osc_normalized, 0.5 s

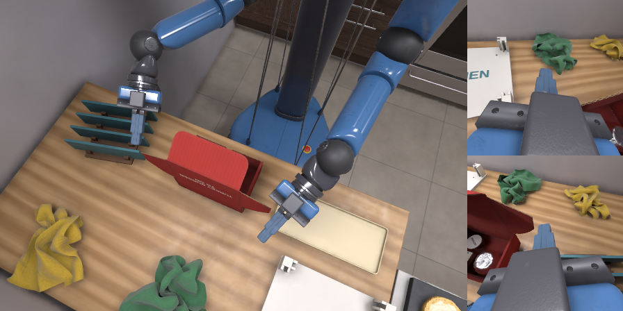R 572 -338 1042, 87 15 -46, 26 -95 19, 0. L 685 27 1035, 84 -39 -38, -42 -91 0, 0. Base. Camera 769 -5 1675, -35 -14 -93, -33 94 -1

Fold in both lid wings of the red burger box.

[0.398, 0.060, -0.041, 0.298, -0.078, 0.003, 1.00, 0.000, 0.000, 0.000, 0.000, 0.000, 0.000, 1.00, 0.000, 0.000, 0.000]
